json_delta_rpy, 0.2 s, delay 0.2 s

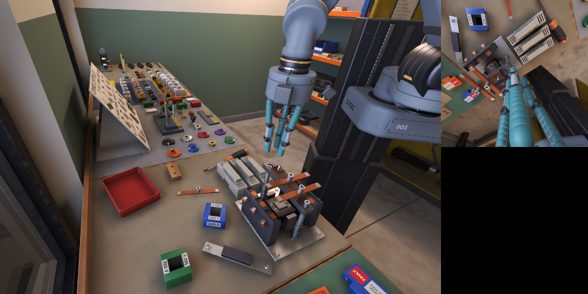R 209 -328 1041, -1 -1 -100, -73 -68 1, 26. Base. Camera 712 -408 1345, -83 -11 -54, -16 99 4

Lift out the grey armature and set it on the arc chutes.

{"arm": {"position": {"x": 15.1, "y": 6.2, "z": -6.9}, "rotation": {"roll": -1.7, "pitch": 1.6, "yaw": 8.7}, "grip": 0.40}}
